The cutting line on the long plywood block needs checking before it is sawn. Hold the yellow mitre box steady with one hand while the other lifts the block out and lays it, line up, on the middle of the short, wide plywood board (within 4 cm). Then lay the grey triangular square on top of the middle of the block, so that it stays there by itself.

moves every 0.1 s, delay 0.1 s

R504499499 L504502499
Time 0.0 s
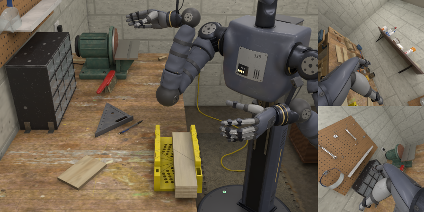C531 R472598583407518467467504594096t515488623i521606624m504606625r487607622l472604602e513664559 L544625461404496527528497596096t515512623i521394624m504394625r487393622l472396602e659687482

hold
R505494494502500502500
R504490491503498504500
R503485487504495506500e490510518
R502482481504492508500e484509524
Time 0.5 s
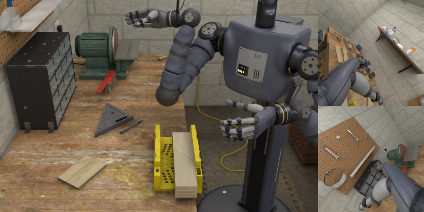C531 R472595581407515466465500594096t515488623i521606624m504606625r487607622l472604602e512664560 L544625461404496527527497596096t515512623i521394624m504394625r487393622l472396602e659687482

R502479475505490510500e482510527
R502478468506488512500e483511530
R504478462508485513500e482511534
R507480456509483512500e480510537
R510484452510481511500e479508541
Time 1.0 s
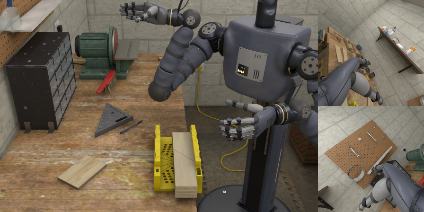C531 R471584565415502447447482583096t515488623i521606624m504606625r487607622l472604602e505662567 L544625461404496527527497596096t515512623i521394624m504394625r487393622l472396602e659687482

R511491448511479510500e479508545
R513500445513477507500e479508549
R514510443515476503500e478507552
R516521444515476500500e480506555
R516532448516476496500e482505558
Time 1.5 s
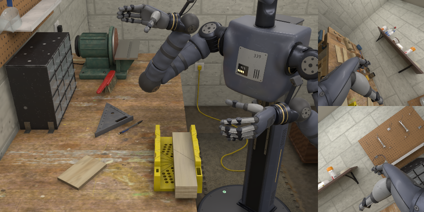C531 R477585537442508419424459551096t515488623i521606624m504606625r487607622l472604602e495658580 L544625461404496527527497596096t515512623i521394624m504394625r487393622l472396602e659687482

R515542455517477492500e484503560
R514550463517479488500e486501562
R513557471517482484500e488499563
R512560480517485481500e490496563
R511561489517488479500e492494563
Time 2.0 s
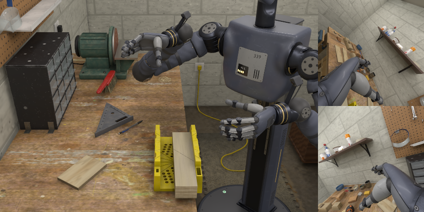C531 R484611518479541411406468508096t515488623i521606624m504606625r487607622l472604602e487654597 L544625461404496527527497596096t515512623i521394624m504394625r487393622l472396602e659687482

R510560497516491477500e495492562
R510556504515494477500e498491558
R510551509514497478500e499491556
R510545512512499479500e501490552
R509539513511501481500e502489549
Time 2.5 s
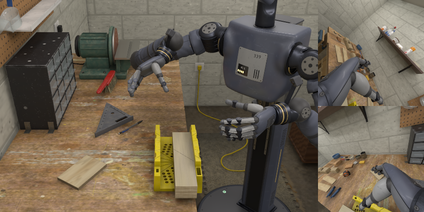C531 R488641520510564424401508493096t515488623i521606624m504606625r487607622l472604602e484649615 L544625461404496527527497596096t515512623i521394624m504394625r487393622l472396602e659687482

R509532512510501483500e503491544
R508525511508501486500e505492537
R508519509506501489500e505494534
R506513505504501493500e505494529
R505507501503501496500e504496524
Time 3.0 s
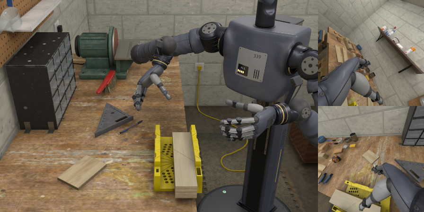C531 R491654527526569432406534498096t515488623i521606624m504606625r487607622l472604602e484646625 L544625461404496527527497596096t515512623i521394624m504394625r487393622l472396602e659687482

R504503499
hold
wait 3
R505501497
R507502497
R507502497
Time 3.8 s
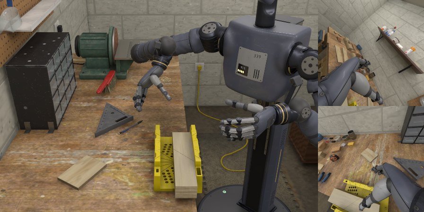C531 R492655528527569433407536499096t515488623i521606624m504606625r487607622l472604602e484645626 L544625461404496527527497596096t515512623i521394624m504394625r487393622l472396602e659687482

hold
hold
hold
R504504498e504501522 L504507496e465508496
R504511498e504508522 L504514496e465515496
R504520498e504516523 L504522497e466522496
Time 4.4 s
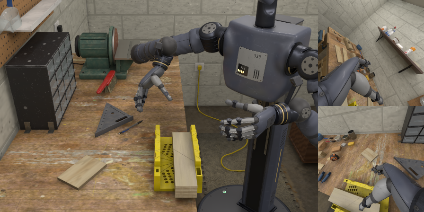C531 R492656527527569433407536499096t515488623i521606624m504606625r487607622l472604602e484646625 L544626460404496527527497596096t515512623i521394624m504394625r487393622l472396602e659687482

R504526497e505520523 L504528497e469526498
R504527498e505521523 L504529497e470526499
R504523498e504519523 L505525497e469524496
R504521498e504518522 L505523497e467524495
R503520498e504518521 L505522497e467524494
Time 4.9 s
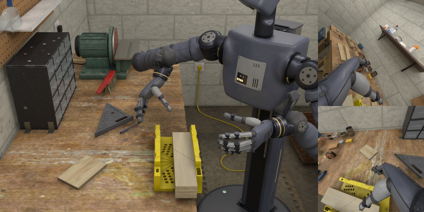C531 R493668527527569433407536499096t515488623i521606624m504606625r487607622l472604602e484656626 L544638460404496527527497596096t515512623i521394624m504394625r487393622l472396602e660698483

R503520498e504518520 L504522497e467523493
R504515498e503516519 L504517497e465520491
R504507498 Le466512492
hold
hold
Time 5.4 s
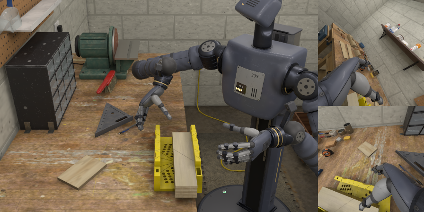C531 R492676527527569433407536499096t515488623i521606624m504606625r487607622l472604602e484665626 L544645460404496527527497596096t515512623i521394624m504394625r487393622l472396602e658708482

hold
hold
R504507498t500505501i500496501m500495500r500495500l500497502 L501507497498503499500
R504511498t500512501i500488501m500488500r500488500l500491505 L498510497495507498500
R504513498t500512501i500487501m500488500r500488500 L495513498492510497500
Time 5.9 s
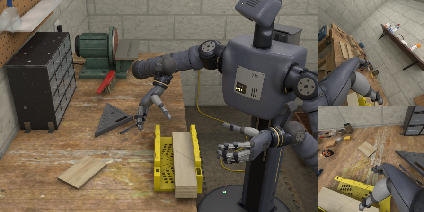C531 R492676527527569433407536499096t515489623i521604625m504605625r488605622l472604603e484665626 L543646461404497529529498596096t515512623i521394624m504394625r487393622l472396602e659707482

R504513498t500513500i500489500m500488500r500488500l501491504 L494515498490512496500
R503509498t500512500i500489500m500488500r500488500l501490503 L493517498489513495500
Rt500507500i500495500m500493500r500493500l500491502 L493517498488514495500
Rt500509500i500496500m500498500r500494500l500494501 L492517498488514495500
Rt500502500i500498500m500497500l500497500 L492516497488514494500
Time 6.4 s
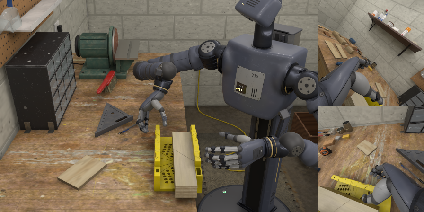C531 R492681527527569433407536499062t515508624i521585626m504586625r488586622l473587609e485667628 L538652462413512548550512586096t515512623i521394624m504394625r487393622l472396602e668693471

Rt500506500i500497500r500497500l500498500 L492516498488514494500e462490480
Rt501518498i500490499m500493499 L491516500488514495500
Rt500503500i500499500m500499500 L490515501488515495500
Rt500495500i500501500m500499500 L489514501488515495500
Ri500503500 L489514501488515495500
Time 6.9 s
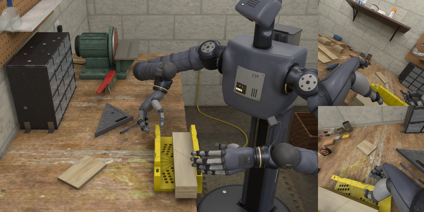C531 R492681527527569433407536499042t516522624i521578625m504581625r488582622l473584609e485667627 L532660463430532564571523567096t515512623i521394624m504394625r487393622l472396602e662685463

L489515502488514495500
L490515501488514495500
L490515502488514495500
L489515502488514495500
L488515502488514495500
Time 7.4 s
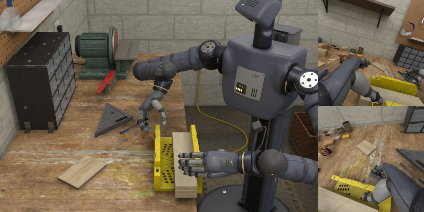C531 R492681527527569433407536499053t515513624i521581625m504581625r488582622l472584609e485667627 L525668465453553570588527539096t515512623i521394624m504394625r487393622l472396602e646684460

L488515502488514495500
L489516502488513495500
L490518503489513495500
L491520503490512495500
L494524502493508497500
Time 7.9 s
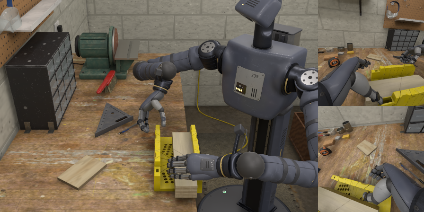C531 R492681527527569433407536499053t515513624i521581625m504581625r488582622l472584609e485667627 L519676466477572566597523509096t515512623i521394624m504394625r487393622l472396602e631680458

L497526501496504499500
L501519500
L502508499
L502502499500500500500
L502501500
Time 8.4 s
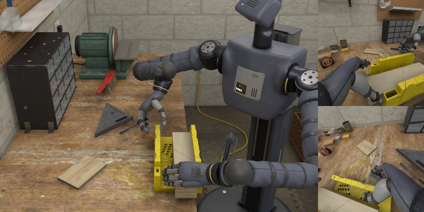C531 R492681527527569433407536499053t515513624i521581625m504581625r488582622l472584609e485667627 L517686467484577562598520499096t515512623i521394624m504394625r487393622l472396602e626680460

hold
hold
hold
L503501499
L504502499
hold
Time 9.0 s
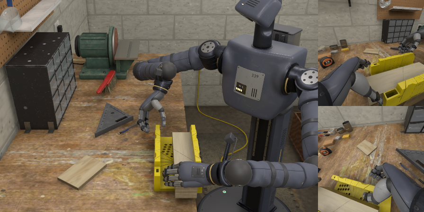C531 R492681527527569433407536499053t515513624i521581625m504581625r488582622l472584609e485667627 L517686467485577562598520499096t515512623i521394624m504394625r487393622l472396602e626680460

hold
R509511498t500502500i500498500m500499500r500498500l500499500 L506508500500499501500t500499500i500501500m500502500r500502500l500501501
R514521498t500506500i500495500m500495500r500495500l500495500 L508516501t500490501i500510501m500510500r500510500l500507504
R512526498i500495500r500495500 L507522501501499501500t500488501i500513501m500512500r500512500l500508504
R507525498i500495500m500495500r500495500l500495500 L503524500t500485501i500513501m500512500r500512500l501508504e480502506
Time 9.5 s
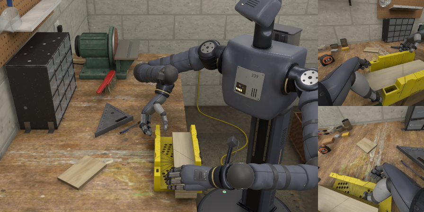C531 R495686527527569433407536499047t515516624i521578625m504578625r488579622l472581609e486670628 L519690467484577561598521500090t515506624i521401625m504400625r488400622l472400605e628682460

R503517499t500504500i500495500m500495500r500495500l500495500 L501523500t500487500i500512500m500512500r500512500l501508503
Ri500495500m500495500r500495500l500495500 L502518500t500488500i500511500m500512500r500512500l500508503
Rt500504500i500495500m500495500r500495500l500495500 L503511500t500499500i500499500m500499500r500504500
Rt500504500i500495500m500495500r500495500l500495500 Lt499491500i500503500m500498500
Rt500504500i500496500m500495500r500499500l500495500 Lt499481499i500508500m500501499r500501500
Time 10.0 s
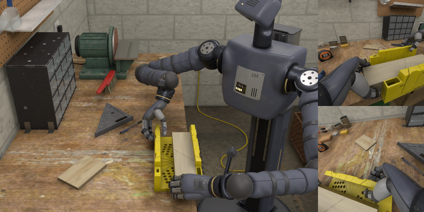C531 R495691527527569433407536499033t515522624i521570625m504571625r488572622l472573609e487672630 L519698467483577562598521500070t516495624i521410625m504411625r488414622l472411609e630685462

Rt500504500i500495500m500495500l500495500 Lt499477498i499513500m500505499r500503500
Rt500504500i500495500m500495500l501500500
Rt500504500i500495500m500501500l500501500 Lt500476498i499516500m500508500l500503500
Rt500504500i500495500
Rt499500500i500495500 L502501498m500507500
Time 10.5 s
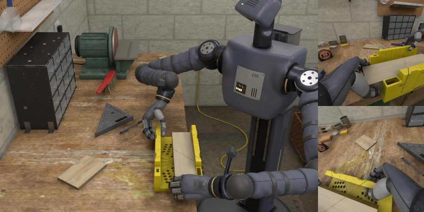C531 R495691527527569433407536499023t515527624i521563625m504567626r488571622l472571609e487672630 L519698467484577562598521500066t516492625i521410625m504412625r487413622l472414610e630685462

Rt500501500i500499500m500499500r500499500 L501501488t499476497r500504500
R504502498t500509498i500496498m500496499l500499500 L501502476
Rt501518495i500492497m500494499r500497499 L501502464
Rt502523492i499489496m500494498r500497499l500498500 L501502459
Rt501514496i499492498m500496499 L501501464
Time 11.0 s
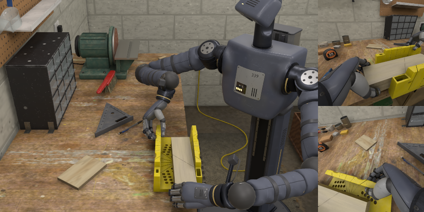C531 R495691527527569433407536499019t515530624i521561625m504566625r488570621l472570609e487672630 L519698456483577562598521500066t517492625i521410625m504412625r487414622l472415609e626683461

Rt502516495i499491497m500495498 L501501474
Rt502518494i500490497l501498500 L501501487
Rt502521493i500489496m500494498 L502501495t497475497i500515500r501503500
hold
Rl500499500
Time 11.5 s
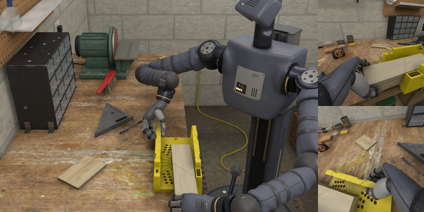C531 R495691527527569433406535499018t515530624i521560625m504566625r488569621l473569609e487672630 L518698447483577562598521500066t516492625i521410625m504412625r488414622l472415609e619678460

Rr500498500 Lt497481498i500511500m501505499
Lt499494500i500504500m500502500r500501500
Lt500501500i500499500m500499500r500499500l500499500
Lt500502500i500498500m500498500r500498500l500497500
Lt500503500i500497500m500496500r500496500l500496500
Lt500504500i500496500m500496500r500495500l501499500
Lt499512500i500489500m500489500r500487500l500488495
Lt499512500i500492501m500489500r500487500l500487494
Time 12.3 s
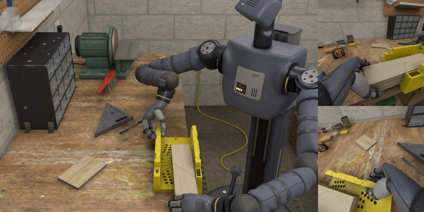C531 R495691527527569433406535499018t515530624i522560625m504566625r488569621l472569610e487672630 L518698447483577562598521500077t517498625i521405625m504407625r488408622l472411609e619678460

Lt499509499i500496500
Li500499500l500496498
Ll500499500
hold
hold
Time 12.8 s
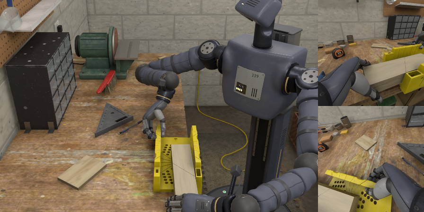C531 R495691527527569433406535499018t515530624i522560625m504566625r488569621l472569610e487672630 L518698447483577562598521500096t515509624i521397625m504397625r488397622l472398604e619678460

hold
Ri499491497r500497499 L502501502500500500500
L502499506498500499500
L502497512496499497500
L501495519493499496500
L501495526491499495500
L501498531492499495500
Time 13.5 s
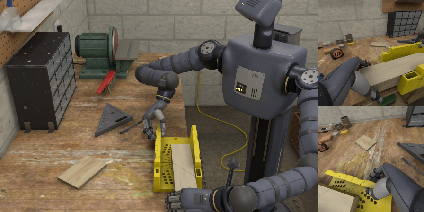C531 R495691527527569433406535499018t515530624i521560625m504566625r487569621l472569610e487672630 L518697451486581557599517500096t515509624i521397625m504397625r488397622l472399604e623678459

L501503532494499496500
L501507527497499498500
L501508521
Rt503521493r500498500l499498500 L502506511500500500500l500499499
L503504504
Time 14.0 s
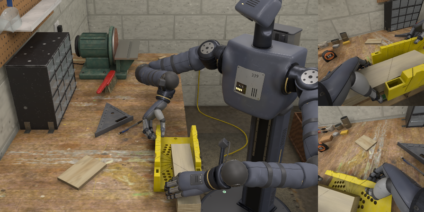C531 R495691527527569433406535499018t515530624i521560625m504566625r487569621l472569610e487672630 L518698465490587548599511500096t515509624i521397625m504397625r488397622l472398604e628680459

hold
L502502500l499498499
Rl500497499 Lt500495500i500503500m500504500r500503500l499501501
Lt500494500i500504500m500505500r500504500
Lt499494500i500505500m500505500r500504500l500501500
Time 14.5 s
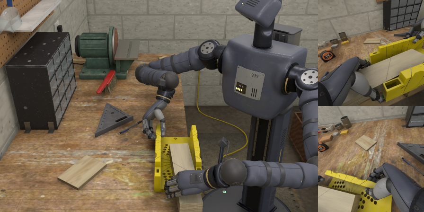C531 R495691527527569433406535499018t515530624i521560625m504566625r487569622l472568610e487672630 L518699467491587548599510499095t516508624i521398626m504398625r488398622l472399604e628681459

Lt499495500i500504500m500505500r500504500
Lt500494500i500505500m500505500r500504500l500498499
Lt500494500i500505500m500505500r500504500l500496498
Lt500494500i500504500m500505500r500504500l500496498
Lt500500501i500505500m500505500r500504500
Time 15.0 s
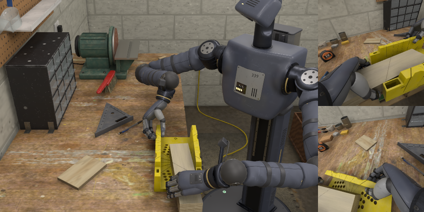C531 R495691527527569433406535499018t515530624i521560625m504566625r487569622l472568609e487672630 L518699467491587548599510500077t515499624i521407625m504407625r488404622l472399604e628681459

Lt500501500m500505500r500504500
Li500504500m500505500r500505500
Lt500502500i500505500m500505500r500505500
Lm500505500r500505500
Lt500501500i500499500m500505500r500505500
